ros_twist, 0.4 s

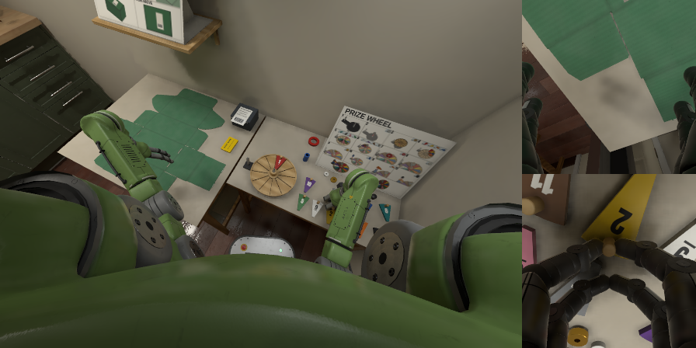R 332 -300 24, 0 0 -100, -17 98 0, 7, tips 19 -11 146, 18 12 146, -18 6 144, -18 -6 144. L 399 485 146, 0 0 -100, 64 -77 0, 126, tips 18 74 147, 18 -74 147, -18 -74 147, -18 74 147. Base. Camera 93 6 794, 43 3 -90, 8 -100 0

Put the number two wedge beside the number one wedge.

right_twist: {linear: {x: 0.051, y: 0.044, z: 0.076}, angular: {x: 0.00, y: -0.03, z: -0.14}}
right_gripper: {position: 0.000}
right_thumb: {thumb_x: 0.000, thumb_y: 0.002, thumb_z: 0.001}
right_index: {index_x: 0.000, index_y: -0.003, index_z: 0.001}
right_middle: {middle_x: 0.000, middle_y: 0.000, middle_z: 0.000}
right_ring: {ring_x: 0.000, ring_y: 0.000, ring_z: 0.000}
left_twist: {linear: {x: 0.000, y: 0.000, z: 0.000}, angular: {x: 0.00, y: 0.00, z: 0.00}}
left_gripper: {position: 0.126}
left_thumb: {thumb_x: 0.000, thumb_y: 0.000, thumb_z: 0.000}
left_index: {index_x: 0.000, index_y: 0.000, index_z: 0.000}
left_middle: {middle_x: 0.000, middle_y: 0.000, middle_z: 0.000}
left_ring: {ring_x: 0.000, ring_y: 0.000, ring_z: 0.000}
cmd_vel: {linear: {x: 0.000, y: 0.000}, angular: {z: 0.000}}
